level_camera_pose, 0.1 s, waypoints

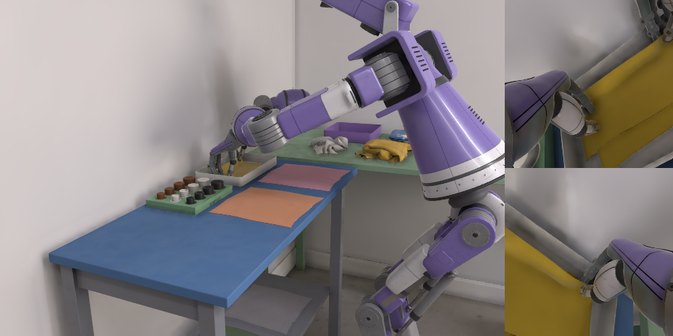R -67 454 1740, 0 100 0, -91 0 40, 1, tips 16 38 123, 21 53 126, 4 55 125, -12 49 122. L -104 463 1552, 0 100 0, 88 0 -48, 15, tips 15 -32 125, 21 -62 126, 4 -62 125, -12 -62 122. Base. Camera 484, -1 27 96, 100 2 0
R483614685500600500409500540001t500500500i500500500m500500500r500500500 L474616638500600500588500452015t500500500i500500500m500500500r500500500 B500500500

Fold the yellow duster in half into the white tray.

R483614685500600500409500540000t500511496i499492497m499497499r500501500 L476616637500600500587500452015t500500499i500499500m500499500
